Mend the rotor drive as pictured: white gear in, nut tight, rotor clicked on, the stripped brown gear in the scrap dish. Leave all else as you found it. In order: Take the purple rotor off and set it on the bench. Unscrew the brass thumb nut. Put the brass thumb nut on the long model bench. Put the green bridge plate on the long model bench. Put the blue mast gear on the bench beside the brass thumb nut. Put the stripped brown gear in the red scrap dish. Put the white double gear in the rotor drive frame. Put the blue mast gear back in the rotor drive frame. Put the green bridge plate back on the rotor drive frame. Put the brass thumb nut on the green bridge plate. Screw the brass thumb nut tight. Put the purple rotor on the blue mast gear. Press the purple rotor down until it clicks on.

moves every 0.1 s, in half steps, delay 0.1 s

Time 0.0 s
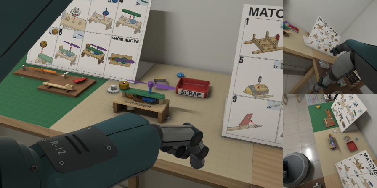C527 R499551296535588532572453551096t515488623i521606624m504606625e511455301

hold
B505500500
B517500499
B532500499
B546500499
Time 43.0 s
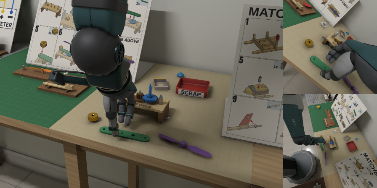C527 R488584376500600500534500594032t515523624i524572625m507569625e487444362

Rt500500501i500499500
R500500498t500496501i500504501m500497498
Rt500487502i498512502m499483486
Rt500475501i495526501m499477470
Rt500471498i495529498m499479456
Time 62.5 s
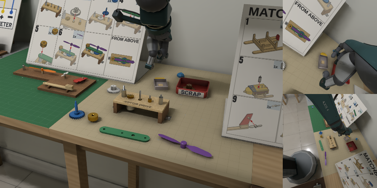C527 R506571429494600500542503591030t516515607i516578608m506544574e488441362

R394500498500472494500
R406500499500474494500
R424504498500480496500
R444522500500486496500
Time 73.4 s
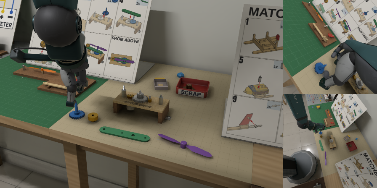C527 R460579395500600500506500600030t516515607i516578608m506544574e463438367

R498544498
R498542500
R500534500
R500526500
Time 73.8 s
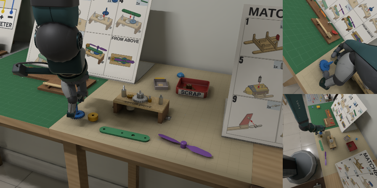C527 R460587395500600500506500600030t516515607i516578608m506544574e462446367

R500516500
R500510500
hold
R500502500
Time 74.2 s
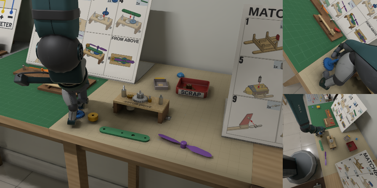C527 R460591395500600500506500600030t516515607i516578608m506544574e462450366

Rt500504500i500495500
Rt500505499
Ri500495500
Rt501505500i501495500
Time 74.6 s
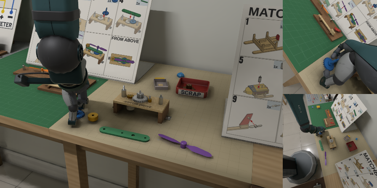C527 R460591395500600500506500600025t516519607i516574608m506544574e462450366

Rt501503500i501495500
Ri501495500
Rt500498500i500499500
Rt499501499i500498499m500500498
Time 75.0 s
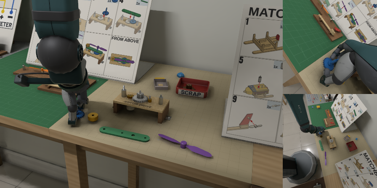C527 R460591395500600500506500600020t517521607i517570608m506544574e462450366

Ri500498499m500500497
Rt500504499i500496499m500500497
Rm500500497
Rt501504499i501495499m500500497
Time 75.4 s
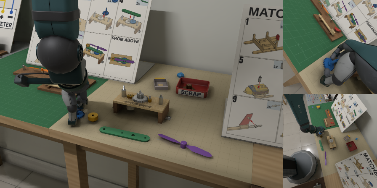C527 R460591395500600500505500600020t516521606i517570608m506544571e462450366

Rt500504499m500500497
Rm500500497
R500494500
R500486500m500500497
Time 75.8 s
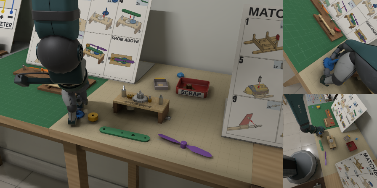C527 R460591395500600500506500600020t517522607i517570608m507544568e462450366

R502474502
R502464500m500500497
R500444500
R502428498
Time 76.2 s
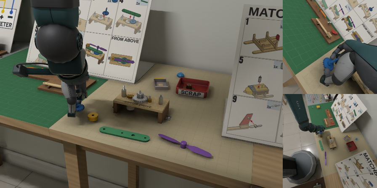C527 R460585395500600500506500600020t517522607i517570608m507544564e462445367

R514434501500504500500m500501499
R532452502500508500500
R556476502500514500500
R578492504500518500500
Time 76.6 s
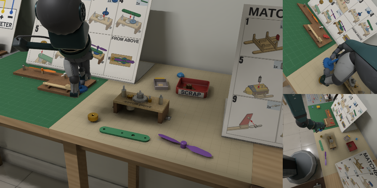C527 R464573395500600500509500600020t517522607i517570608m507545563e465433367

R594498505500522500500
R604500506500524500500
R610500507500526500500
R608500506500524500500
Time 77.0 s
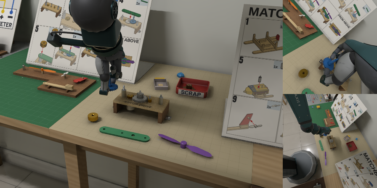C527 R484572396500600500526500597020t517522607i517570608m507545563e477432365

R594498505500520500500
R576500502500516500500
R556510500500510498500
R538518499500506498500
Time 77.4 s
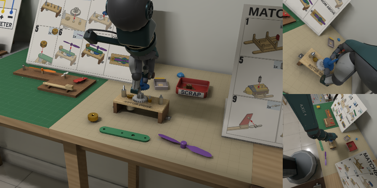C527 R501572397500600500539500592020t517522607i517570608m507545563e489432361

R522518500
R508512501500502500500
R502506498
hold
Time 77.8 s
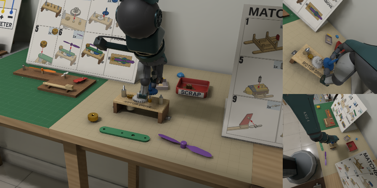C527 R505576398500600500541500591020t517522607i517570608m507545563e492435360

hold
hold
R500502500502500500500
R500506498506502498500
R500508498
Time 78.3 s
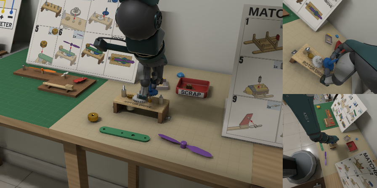C527 R505576397500600501541499591020t517522607i517570608m507545563e492436360

R500510498504500498500
R500512500
R500512500
R500510500t500503499
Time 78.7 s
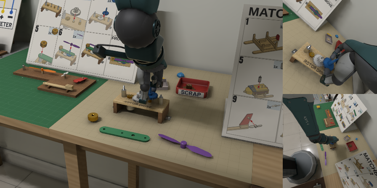C527 R505578397501600504541496591020t517522607i517570608m507545563e493439360

Rt500501499i500498499
Rt500499500i500501500
Rt500497500i500503500
Rt499495500i500505500
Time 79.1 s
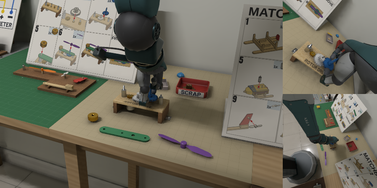C527 R505579397501600504541496591021t517522607i517571608m507545563e492440360

Rt499495500i499507499m500499504
Rm500498507
Rm500498508
Rm500500506
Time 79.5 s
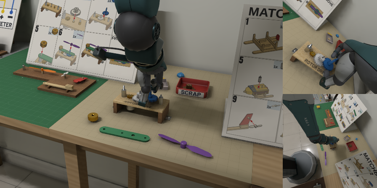C527 R505579397501600504541496591029t516517607i516578607m507543568e492440360

Rm500501504
Ri500499500m500501503
hold
hold
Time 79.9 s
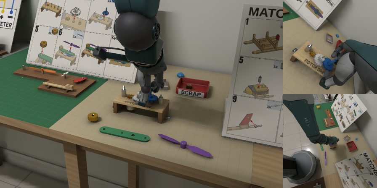C527 R505579397501600504541496591029t516516607i516578607m507544573e492440360

R500492500
R500482500
R500466500
R500456500t501505499i501495500
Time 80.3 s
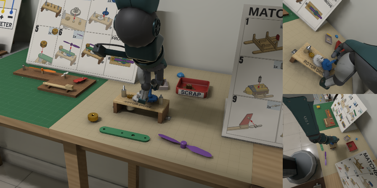C527 R505577397501600504541496591029t516516607i516577607m506544574e493438360

R500454500
R498460498
R493476489t500503500i500497500
R486492479498498500500t499500500
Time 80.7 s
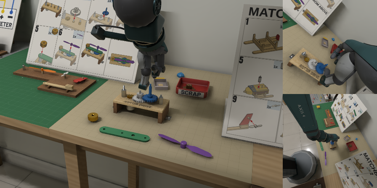C527 R505568397501600504541496591022t517521606i517572607m506544574e492430360

R475500464498496500500t500502500
R464500451496496500500t500499500i500499500
R454500440496494502500t501500500i500500501
R451504438496494502500t500501500
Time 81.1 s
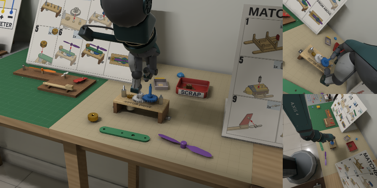C527 R499568388501600502539498592020t516522606i517571607m506544574e491428360

R456518444498494500500
R466536453498494500500
R474558468i500500499
R482570479498498500500
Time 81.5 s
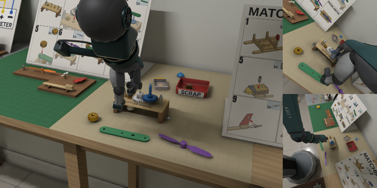C527 R490573377501600500535499594019t517523606i517571608m506544574e489431362

R491562489
R496544496
R500528498500500500500
R500520500
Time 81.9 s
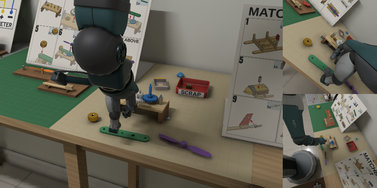C527 R489584375501600500534500594019t517523606i517571607m506544574e488444362

R500512502
R500508500
hold
hold
